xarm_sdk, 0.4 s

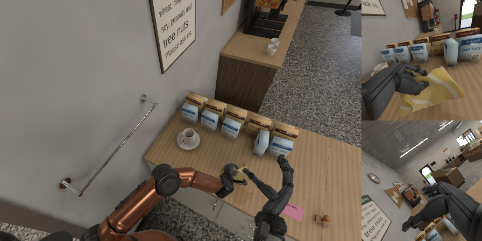R 418 -208 700, 69 72 5, 71 -69 10, 81, tips 13 -10 103, 18 89 104, 3 90 105, -11 90 102. L 628 -160 159, 41 -42 -81, -80 -59 -9, 0, tips 14 -37 102, 25 -49 105, 0 -48 104, -8 -37 46. Camera 153 -143 1147, 52 35 -78, 49 -87 -6
right.set_servo_cartesian([417.5, -208.2, 700.0, 62.1, -83.3, 164.0])
right.set_gripper_position(850)
right.move_thumb(12.5, -10.3, 103.3)
right.move_index(17.8, 89.0, 104.3)
right.move_middle(3.3, 89.6, 105.3)
right.move_ring(-10.6, 89.9, 102.2)
left.set_servo_cartesian([627.7, -159.7, 159.2, -173.4, -35.6, -57.2])
left.set_gripper_position(0)
left.move_thumb(14.4, -36.9, 102.3)
left.move_index(25.0, -49.0, 105.1)
left.move_middle(0.4, -48.4, 104.3)
left.move_ring(-8.4, -36.6, 46.4)

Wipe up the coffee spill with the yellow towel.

right.set_servo_cartesian([417.3, -208.3, 700.0, 62.2, -83.3, 163.9])
left.set_servo_cartesian([636.1, -135.1, 201.3, -173.0, -34.9, -54.6])
left.move_thumb(17.7, -65.7, 84.4)
left.move_index(17.0, -32.6, 97.2)
left.move_middle(4.4, -33.4, 96.2)
left.move_ring(-8.4, -36.2, 46.8)
